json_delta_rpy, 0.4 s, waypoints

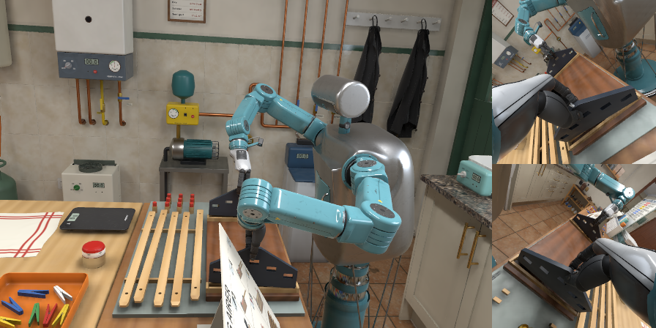R 435 42 1005, 0 4 -100, -5 100 4, 3, tips 15 36 124, 20 55 125, 2 54 125. L 433 439 998, -1 -4 -100, 0 100 -4, 4, tips 13 -37 123, 21 -55 124, 5 -57 125. Base. Camera 542 1322 1516, -8 -95 -31, -100 7 6

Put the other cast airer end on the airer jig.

{"right": {"position": {"x": 0.4, "y": -0.6, "z": 6.5}, "grip": 0.00, "thumb": {"thumb_x": 2.5, "thumb_y": 36.2, "thumb_z": -18.1}, "index": {"index_x": -1.1, "index_y": -24.1, "index_z": -13.1}, "middle": {"middle_x": 2.9, "middle_y": -13.4, "middle_z": -7.2}}, "left": {"position": {"x": -0.3, "y": -0.6, "z": 7.1}, "grip": 0.00, "thumb": {"thumb_x": 7.1, "thumb_y": -35.8, "thumb_z": -19.6}, "index": {"index_x": -2.2, "index_y": 22.2, "index_z": -11.4}, "middle": {"middle_x": -0.1, "middle_y": 13.2, "middle_z": -6.7}}}
